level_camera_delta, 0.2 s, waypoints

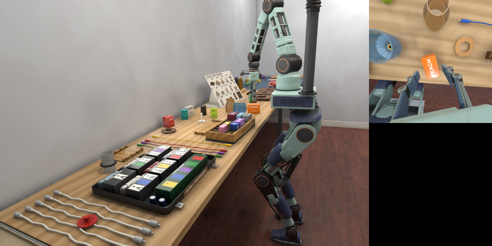R 474 353 1776, 0 100 0, 14 0 99, 70. Base. Camera 1235, -2 28 96, 100 7 0

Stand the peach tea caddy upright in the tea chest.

R502526501500500500500 B500500500
